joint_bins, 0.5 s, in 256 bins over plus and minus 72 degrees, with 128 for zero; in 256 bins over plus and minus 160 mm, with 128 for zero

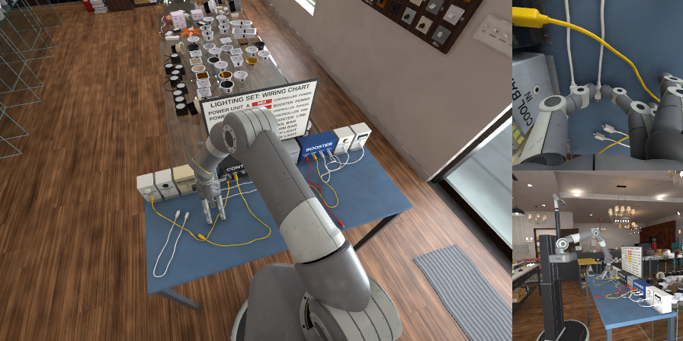R joints -33 67 13 84 -30 33 -156, 511 417 22, 1 5 -100, -91 -41 -4, 5, tips 0 -14 175, 30 107 170, 0 14 177, -30 108 170. Torso joints 929. Base. Head 5 54. Camera 13 163 968, 58 5 -81, 9 -100 0

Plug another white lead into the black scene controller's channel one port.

130 119 130 132 129 135 128 0 128 128 128 128 121 132 128 128 128 128 123 131 128 128 128 128 128 128
